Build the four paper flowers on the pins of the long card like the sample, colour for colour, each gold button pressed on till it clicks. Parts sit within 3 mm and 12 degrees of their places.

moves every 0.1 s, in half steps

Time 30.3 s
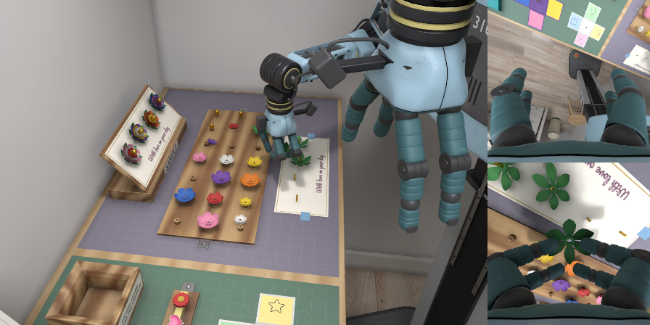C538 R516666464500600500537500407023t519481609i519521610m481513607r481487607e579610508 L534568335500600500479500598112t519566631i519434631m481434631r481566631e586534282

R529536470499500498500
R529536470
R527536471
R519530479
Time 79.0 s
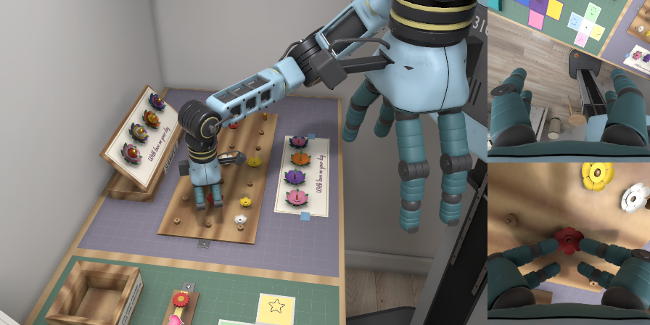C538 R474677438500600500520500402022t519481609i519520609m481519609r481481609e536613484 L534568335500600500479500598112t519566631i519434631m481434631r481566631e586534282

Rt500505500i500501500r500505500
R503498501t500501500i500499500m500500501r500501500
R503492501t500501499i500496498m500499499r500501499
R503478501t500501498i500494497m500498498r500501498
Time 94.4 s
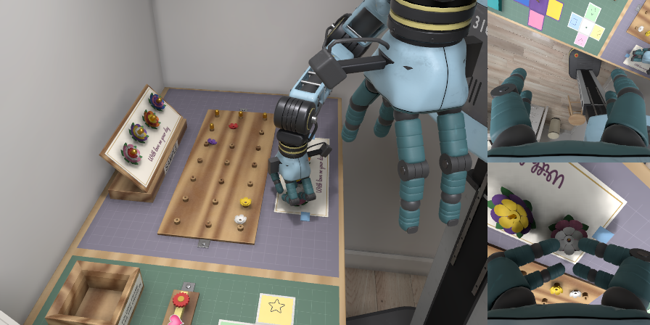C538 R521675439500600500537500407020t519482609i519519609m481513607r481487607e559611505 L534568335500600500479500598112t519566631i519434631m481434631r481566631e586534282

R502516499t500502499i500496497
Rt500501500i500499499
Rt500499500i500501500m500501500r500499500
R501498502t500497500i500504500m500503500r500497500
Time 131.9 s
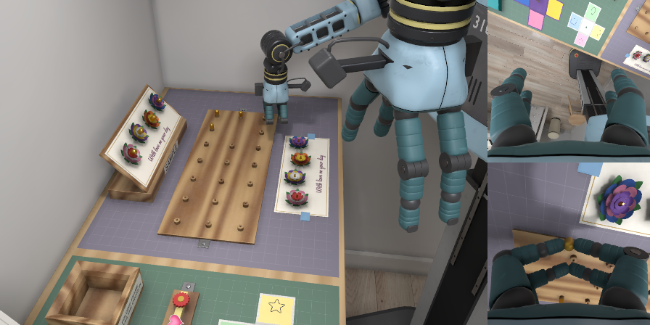C538 R517671508500600501506501400008t519488609i519513609m481506608r481494608e587589521 L534568335500600500479500598112t519566631i519434631m481434631r481566631e586534283

R565504407
R555510420
R543512438
R527510462
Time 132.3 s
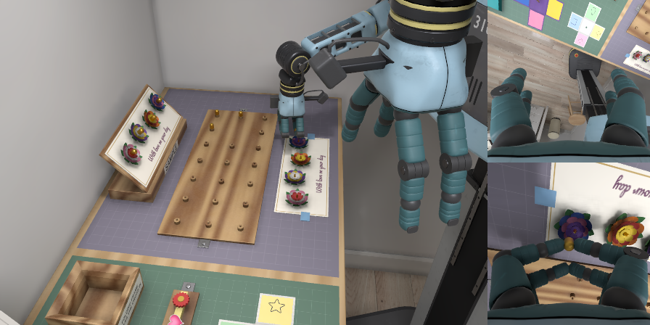C538 R525673496500600501506501400008t519488609i519513609m481506608r481494608e595594517 L534568335500600500479500598112t519566631i519434631m481434631r481566631e585534283

hold
hold
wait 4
R501500502
hold
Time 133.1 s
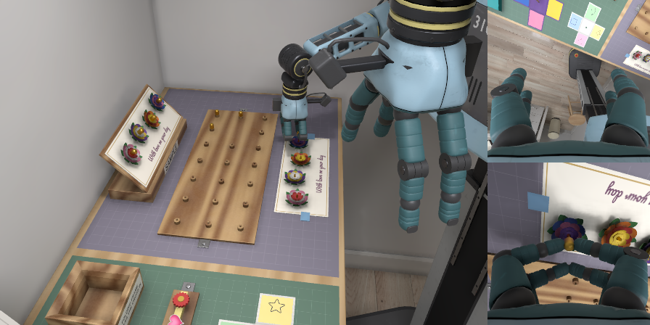C538 R527673494500600500506500400008t519488609i519513609m481506608r481494608e596594516 L534568335500600500479500598112t519566631i519434631m481434631r481566631e585534283

hold
hold
R502504499
R502510499
R502512499
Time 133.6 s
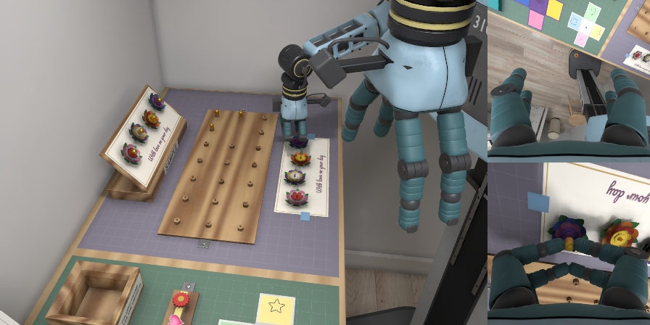C538 R526674494500600500506500400008t519488609i519513609m481506608r481494608e595594516 L534568335500600500479500598112t519566631i519434631m481434631r481566631e586534283

R502512499
R502512499
R503512501t500502499i500497498m500498499r500502499
Rt500501500i500499500m500499500r500501500
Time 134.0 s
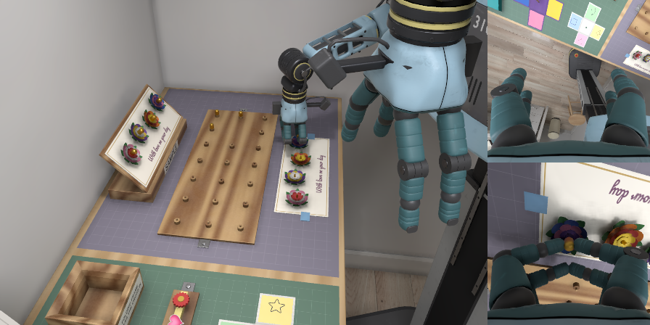C538 R526676494500600500506500400008t519488609i519513609m481506608r481494608e595595516 L534568335500600500479500598112t519566631i519434631m481434631r481566631e586534283

R502500499t500499500i500501500m500501500r500499500
R502496499t500497500i500503500m500503500r500497500
R502492499t500495500i500505500m500505500r500495500
R502490499t500493499i500507499m500509500r500491500
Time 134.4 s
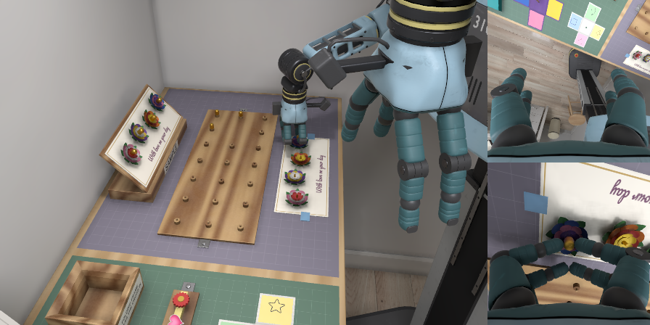C538 R526676494500600500506500400014t519485609i519516609m481509608r481491608e595595516 L534568335500600500479500598112t519566631i519434631m481434631r481566631e585534283

R502488499t500496500i500503500m500509501r500492501
R502480499t500499500r500494501
R499474503t500500501r500496500
R488472512m500502500r500497500
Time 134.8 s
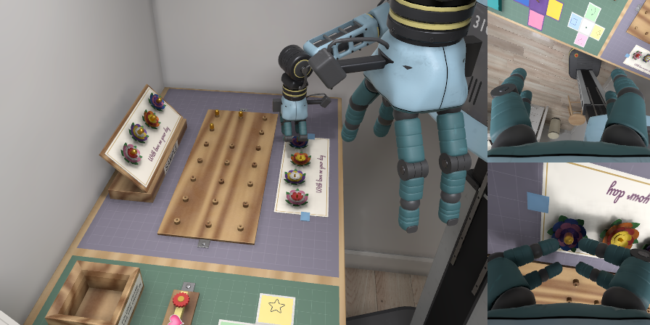C538 R526674494500600500506500400021t519482609i519519609m481517609r481483609e596594516 L534568335500600500479500598112t519566631i519434631m481434631r481566631e585534283

R472476527
R448484546m500501500
R425488564
R411492577
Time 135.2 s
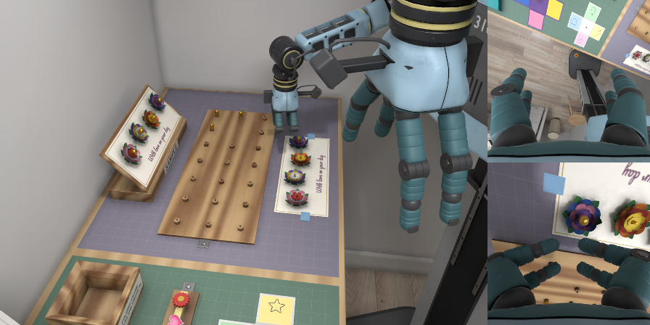C538 R521671499500600500506500400021t519481610i519519609m481518609r481481609e591594518 L534568335500600500479500598112t519566631i519434631m481434631r481566631e586534283

R405496584
R403496584
R405498584
R405498584
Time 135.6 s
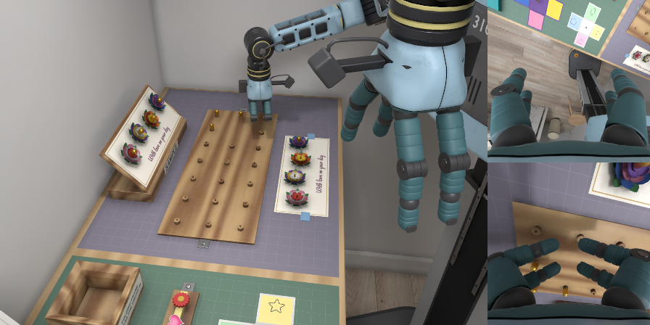C538 R505670512501600499506499400021t519481610i519519609m481518609r481481609e576594520 L534568335500600500479500598112t519566631i519434631m481434631r481566631e586534283

R408500580
R422502568
R439504552
R466502532
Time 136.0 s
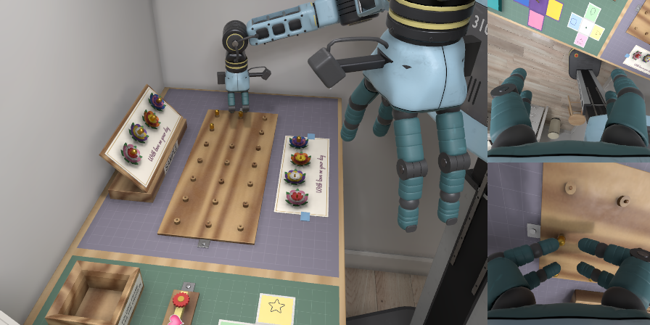C538 R490671526501600499506499400021t519481610i519519609m481518609r481481609e563594519 L533568335500600500479500598112t519566631i519434631m481434631r481566631e586534282

hold
hold
hold
hold
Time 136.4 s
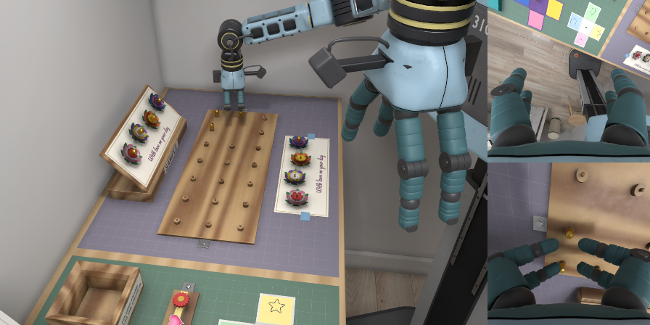C538 R488671528500600500506500400021t519481610i519519609m481518609r481481609e561594519 L534568335500600500479500598112t519566631i519434631m481434631r481566631e586534282

hold
hold
R501516497
R501530497
R501536497
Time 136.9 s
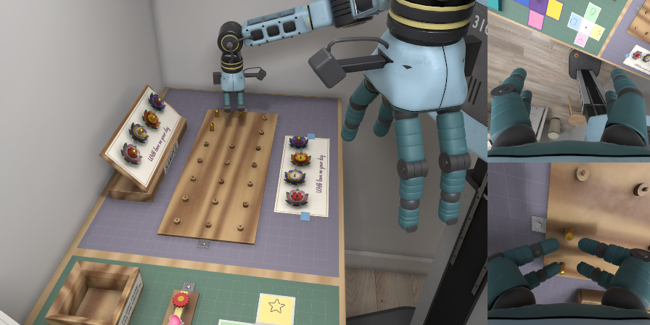C538 R488672528500600500506500400021t519481610i519519609m481518609r481481609e560595518 L534568335500600500479500598112t519566631i519434631m481434631r481566631e586534282

R501530497
R501520497
R504512498t500506499i500495500m500495500r500505500
R502506499
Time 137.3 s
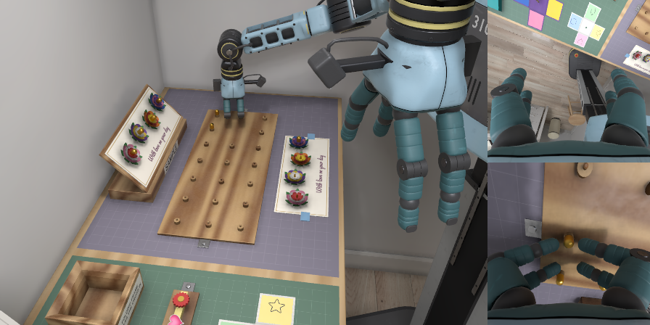C538 R487678528500600500506500400019t519483609i519518609m481518609r481482609e559597516 L534568335500600500479500598112t519566631i519434631m481434631r481566631e586534282

R502504499t500505500i500495500m500495500
Rt500505500i500495500m500495500r500505500
Rt500505500i500495500m500495500r500505500
R502494499t500499500i500501500m500495500
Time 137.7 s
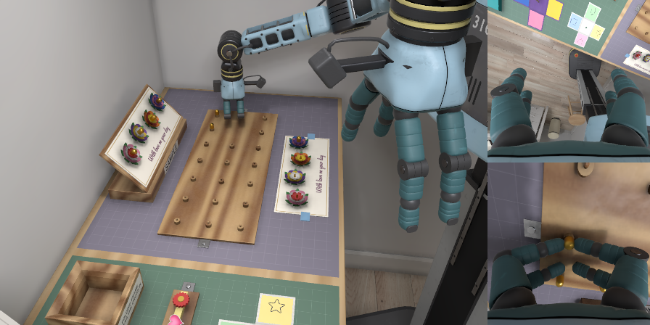C538 R487678528500600500506500400008t519489610i519513610m481512609r481488609e559598516 L534568335500600500479500598112t519566631i519434631m481434631r481566631e586534282

R502488499i500501499m500495500r500505500
R502476499m500495500r500505500
R506464498m500495500r500505500
R515464485t500501499i500498499m500500499r500500499
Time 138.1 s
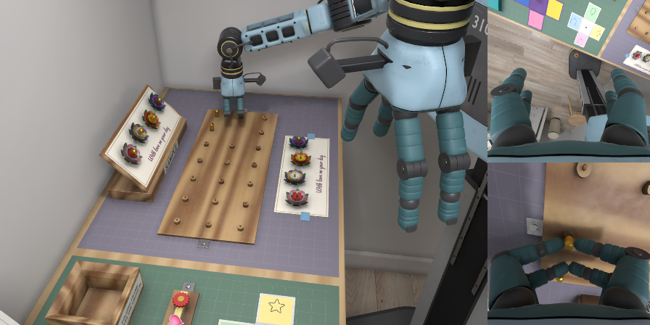C538 R487675528500600500506500400011t519487609i519514609m481506609r481493609e560596517 L534568335500600500479500598112t519566631i519434631m481434631r481566631e586534282

R527474467t500503498i500496498m500498498r500502498
R546482439t500504498i500495498m500497497r500503497
R564488416
R577492400i500496498
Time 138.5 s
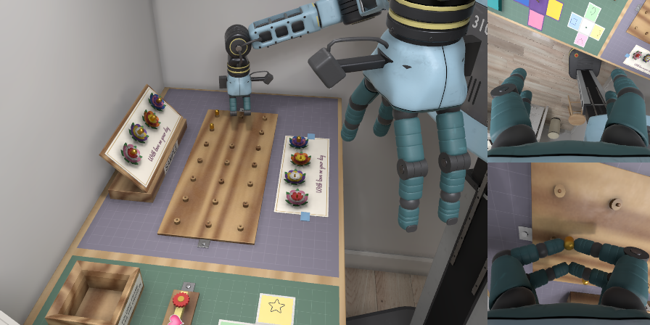C538 R493672520500600501506501400008t519488608i519513609m481506608r481493608e566593520 L534568335500600500479500598112t519566631i519434631m481434631r481566631e586534282

R581496394
R582498391497500499500
R582498391
R582498391
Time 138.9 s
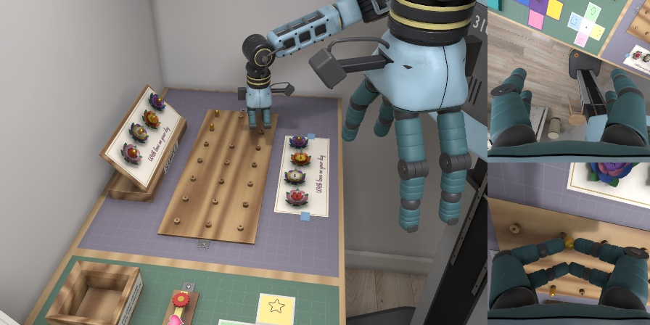C538 R506671503500600501506501400008t519488608i519513609m481506608r481493608e577592521 L534568335500600500479500598112t519566631i519434631m481434631r481566631e586534283

R582498391
R582502391
R579504395
R567510411
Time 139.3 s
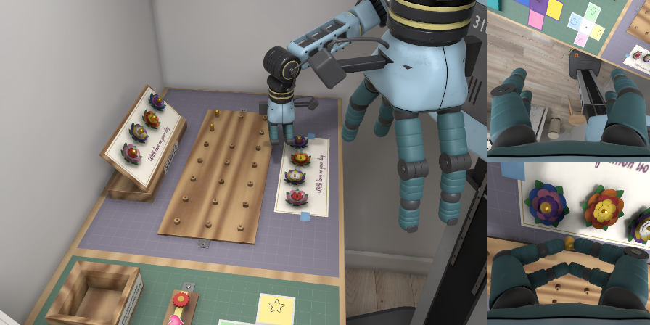C538 R519672485500600501506501400008t519488608i519513609m481506608r481493608e584594519 L534568335500600500479500598112t519566631i519434631m481434631r481566631e585534283

R552512432
R533510460
hold
hold
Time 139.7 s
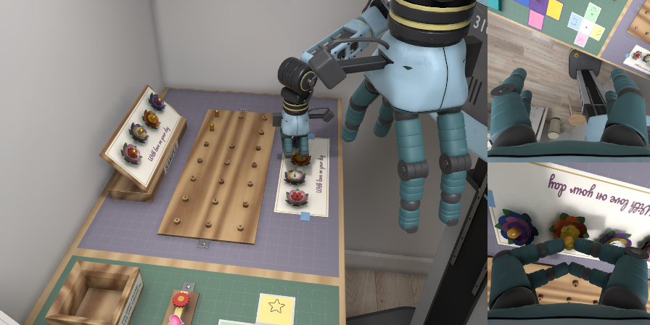C538 R526673476500600500506500400008t519488608i519513609m481506608r481493608e586596518 L534568335500600500479500598112t519566631i519434631m481434631r481566631e585534283

hold
R502500499
hold
R502502499
R501510502
R501514502
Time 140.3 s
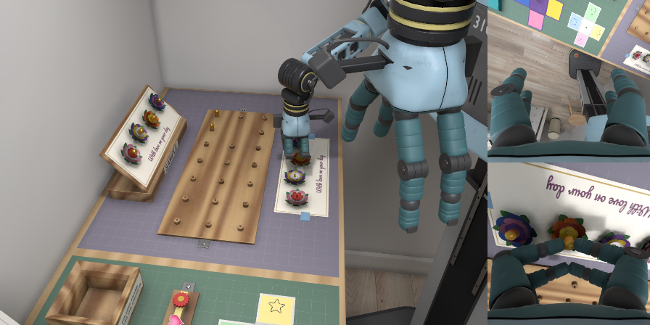C538 R526674476500600500506500400008t519488608i519513609m481506608r481493608e586596517 L534568335500600500479500598112t519566631i519434631m481434631r481566631e585534283

R501514502
R502512499
R502510499
R502508499t500501500i500498499m500499499r500501499
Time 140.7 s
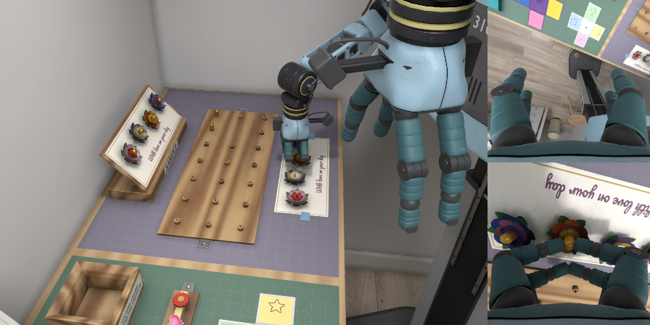C538 R526676476500600500506500400008t519488608i519513609m481506608r481493608e586597517 L534568335500600500479500598112t519566631i519434631m481434631r481566631e586534283

Rt500499500i500499500m500499500r500499500
R503498501t500498500i500502500m500502500r500498500
R503494501t500496500i500505500m500505500r500496500
R503492501t500494500i500507500m500511500r500491500
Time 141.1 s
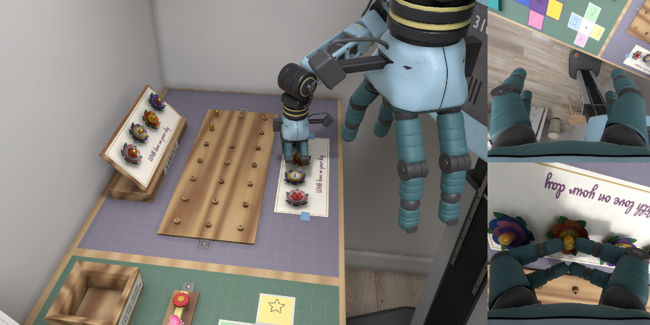C538 R526677476500600500506500400011t519487609i519514609m481507609r481492608e586597517 L534568335500600500479500598112t519566631i519434631m481434631r481566631e585534283

R502490499
R502484499t500498500i500501500r500493501
R502476499
R492472506i500499500m500502500
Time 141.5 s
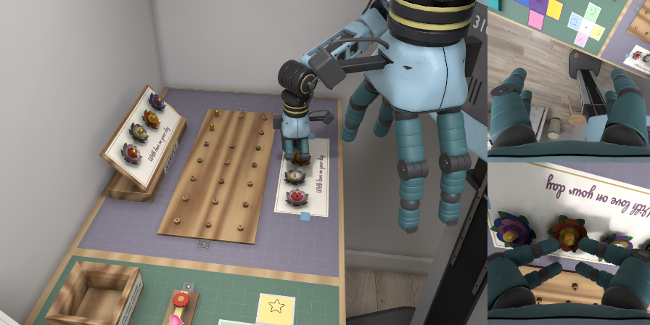C538 R526674476500600500506500400021t519482609i519519609m481517609r481483609e587597517 L534568335500600500479500598112t519566631i519434631m481434631r481566631e585534283

R477474516
R449480533r500499500
R420486551t500499500
R397490565
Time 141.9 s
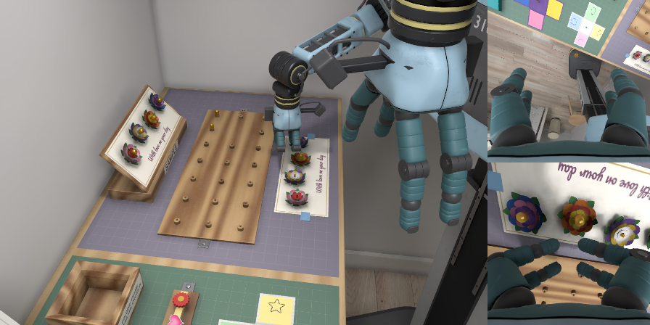C538 R521671479500600500506500400020t519482609i519518609m481518609r481482609e583596518 L534568335500600500479500598112t519566631i519434631m481434631r481566631e586534283

R385494573
R380496575
R380498575
R380498575
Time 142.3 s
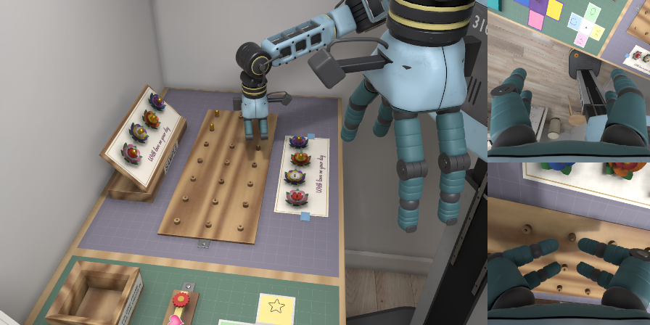C538 R500670493501600499506499400021t519481609i519518609m481518609r481482609e569597518 L534568335500600500479500598112t519566631i519434631m481434631r481566631e586534282

R380498577
R380498575
R380500575
R392502568
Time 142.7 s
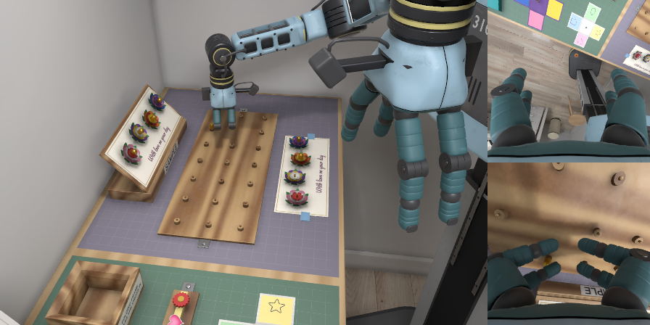C538 R482670504501600499506499400021t519481609i519518609m481518609r481482609e554600513 L534568335500600500479500598112t519566631i519434631m481434631r481566631e586534282

R412504555
R443504535503500503500
R470502517
hold
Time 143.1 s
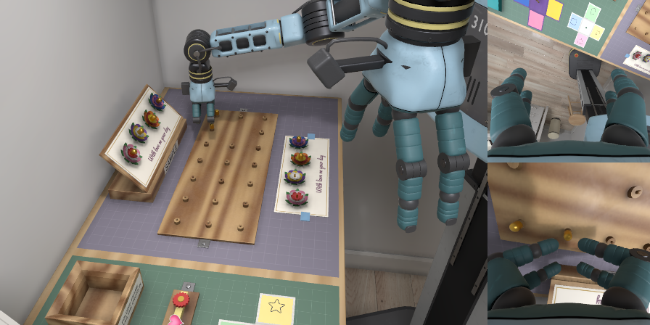C538 R468671512501600499506499400021t519481609i519518609m481518609r481482609e543601507 L533568335500600500479500598112t519566631i519434631m481434631r481566631e586534282

hold
hold
hold
hold
hold
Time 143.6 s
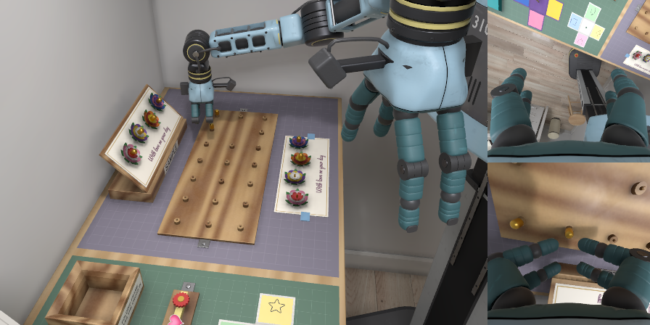C538 R467671513500600500506500400021t519481609i519518609m481518609r481482609e542601507 L534568335500600500479500598112t519566631i519434631m481434631r481566631e586534282

R504514500
R504528500
R504534500
R504530498
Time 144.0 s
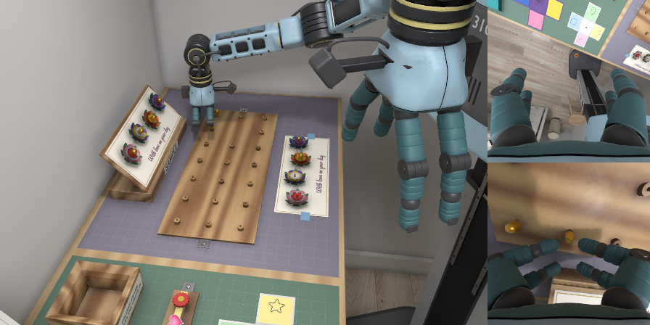C538 R468674513500600500506500400021t519481609i519518609m481518609r481482609e542602505 L534568335500600500479500598112t519566631i519434631m481434631r481566631e586534282

R503520497
R504512498t500505500i500495500m500495500r500505500
R502506499
Rt500505500i500495500r500505500
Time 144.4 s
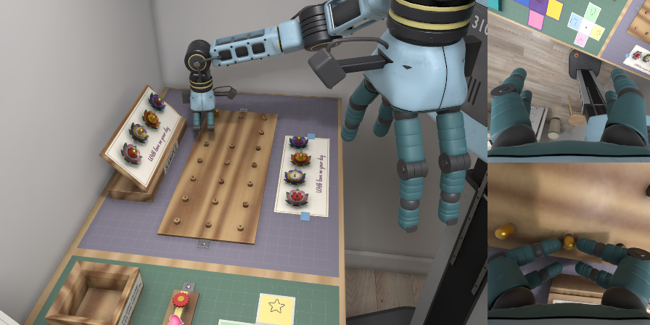C538 R468678513500600500506500400015t519485609i519515609m481515609r481485609e541602504 L534568335500600500479500598112t519566631i519434631m481434631r481566631e586534282

R502502499t500505500i500495500m500495500r500505500
R502500499t500505500i500495500m500495500r500505500
R502494499t500499500i500500499r500505500
R502486499t500499500m500495501r500505500
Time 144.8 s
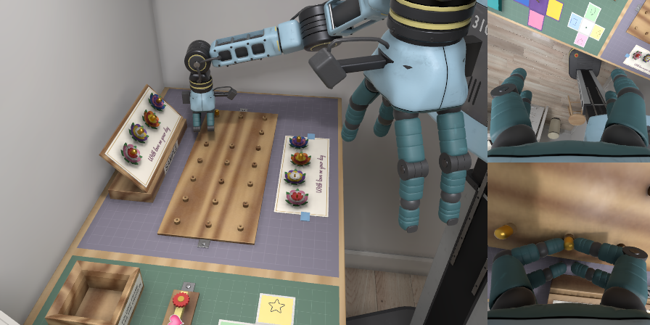C538 R468678513500600500506500400008t519488610i519513610m481511609r481489609e541602504 L534568335500600500479500598112t519566631i519434631m481434631r481566631e586534282

R502474499i500500499m500495500r500505500
R506466498m500495500r500505500
R516466487t500502499i500497499m500499499r500501499
R533472471t500503498i500495498m500498497r500502497
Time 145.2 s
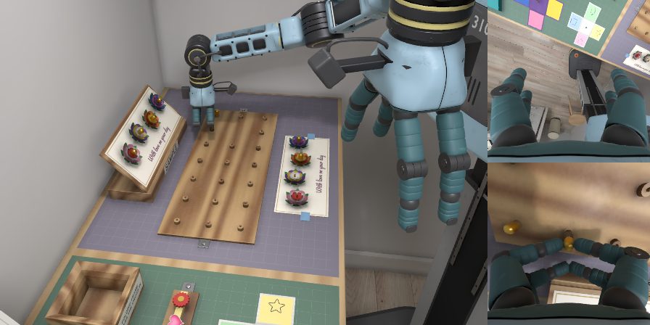C538 R468674512500600500505500400010t519487609i519513609m481507610r481494610e543601507 L534568335500600500479500598112t519566631i519434631m481434631r481566631e586534282

R555482446e555504527
R576488424t500504498m500497497r500503497
R591494412i500496498
R597496405
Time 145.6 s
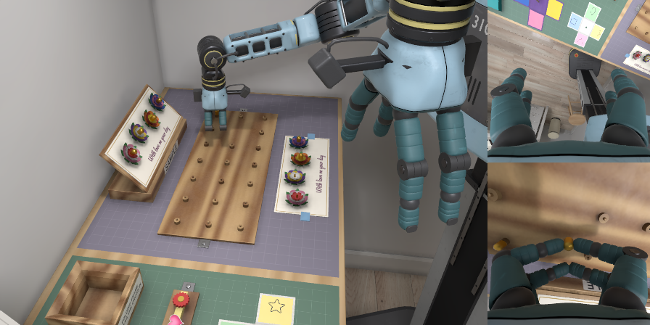C538 R478671502499600501506501400008t519488609i519512609m481506608r481494608e553601512 L534568335500600500479500598112t519566631i519434631m481434631r481566631e586534282

R598498402
R598498402
R598500402
R598500404
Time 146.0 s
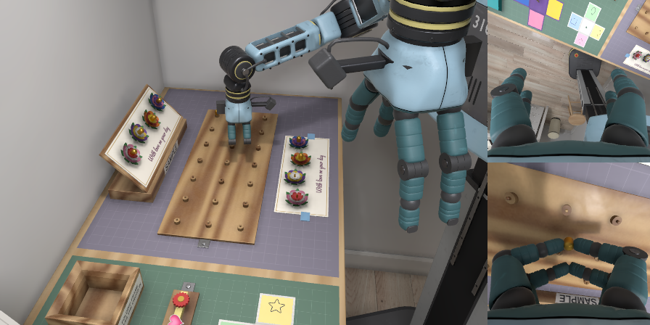C538 R494671486499600501506501400008t519488609i519512609m481506608r481494608e563600515 L534568335500600500479500598112t519566631i519434631m481434631r481566631e586534282

R598500404
R598500402
R596502403
R593504406
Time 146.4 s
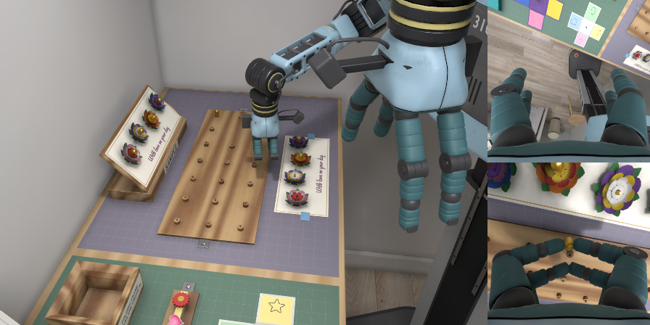C538 R509671471499600501506501400008t519488609i519512609m481506608r481494608e570602515 L534568335500600500479500598112t519566631i519434631m481434631r481566631e586534283

R579508421
R561512439
R538510462
hold
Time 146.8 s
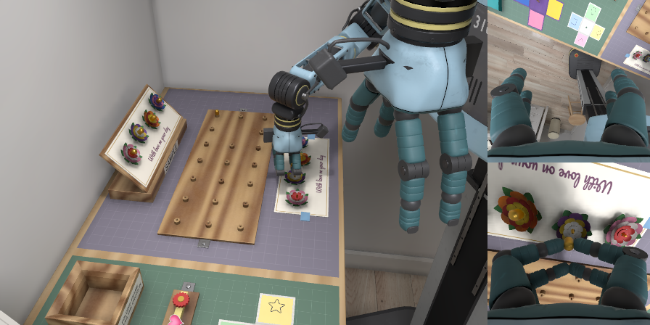C538 R520673460500600501506501400008t519488609i519512609m481506608r481494608e574605513 L534568335500600500479500598112t519566631i519434631m481434631r481566631e586534283

hold
hold
hold
R503506501t500502499i500495496
R503514501
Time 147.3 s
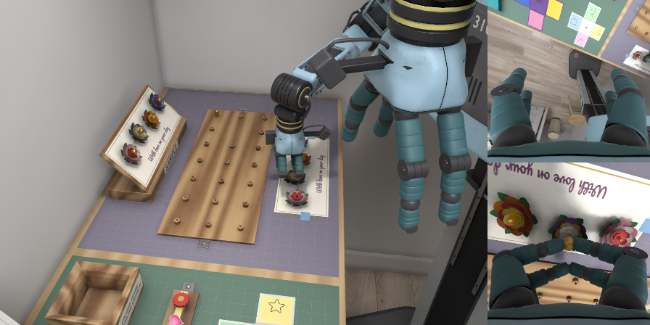C538 R521674459500600500506500400008t519488609i519512609m481506608r481494608e574605512 L534568335500600500479500598112t519566631i519434631m481434631r481566631e586534282

R503516501
R501514502
R501510502
R502510499t500502499i500497498m500498499r500502499
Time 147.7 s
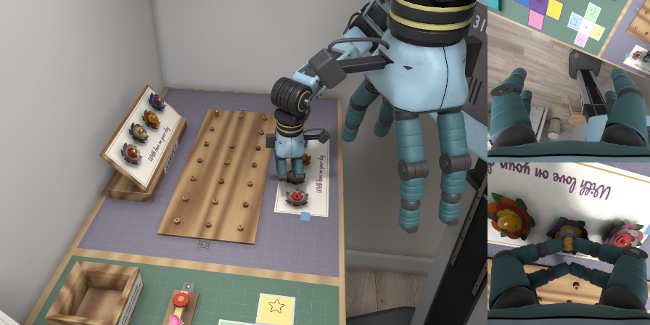C538 R521676459500600500506500400008t519488609i519512609m481506608r481494608e574606512 L534568335500600500479500598112t519566631i519434631m481434631r481566631e586534282

R502506499t500501500i500499500m500499500r500501500
R502502499t500499500i500501500m500501500r500499500
R503496501t500497500i500503500m500503500r500497500
R503494501t500495499i500505499m500505499r500495499
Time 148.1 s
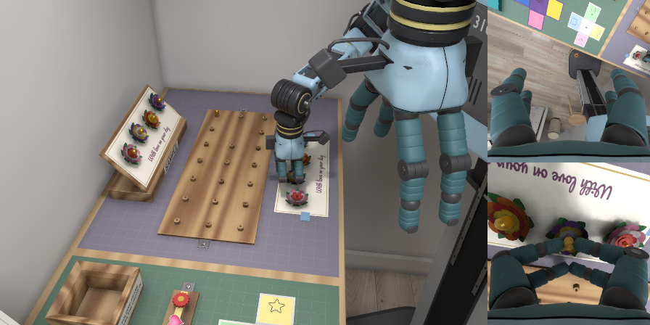C538 R521677459500600500506500400010t519487610i519513609m481507609r481493609e574606511 L534568335500600500479500598112t519566631i519434631m481434631r481566631e586534282

R503490501t500493499i500507499m500510500r500490500
R502488499t500497500i500503500
R502480499m500506501
R499474503i500500501m500504501r500496501
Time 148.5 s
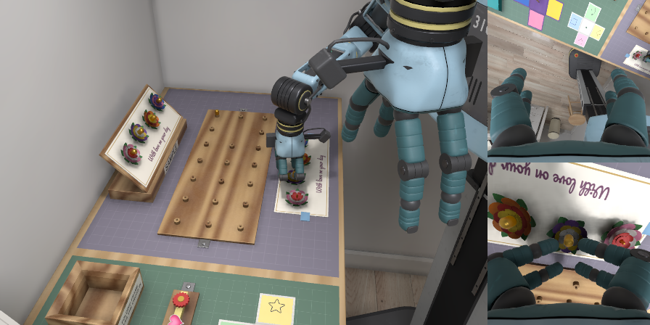C538 R521675459500600500506500400021t519481609i519518609m481516608r481484608e574606512 L534568335500600500479500598112t519566631i519434631m481434631r481566631e586534282

R490472517
R476476536
R457482564
R441488586
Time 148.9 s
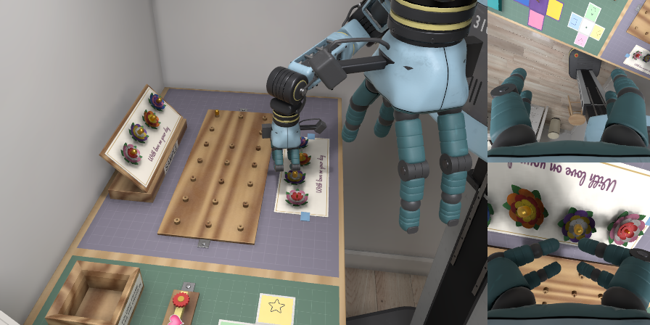C538 R518671463500600500506500400020t519482609i519519609m481519609r481482609e573602515 L534568335500600500479500598112t519566631i519434631m481434631r481566631e586534282

R428494602
R422496609
R423498611
R424498613
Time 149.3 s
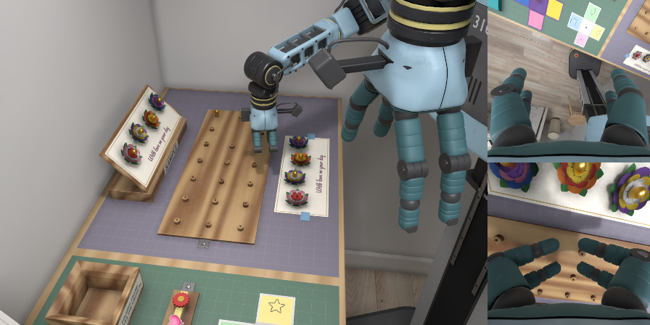C538 R506670481501600500506500400020t519482609i519519609m481519609r481482609e570597518 L534568335500600500479500598112t519566631i519434631m481434631r481566631e586534282

R423498611
R423498611
R423498611
R423498611
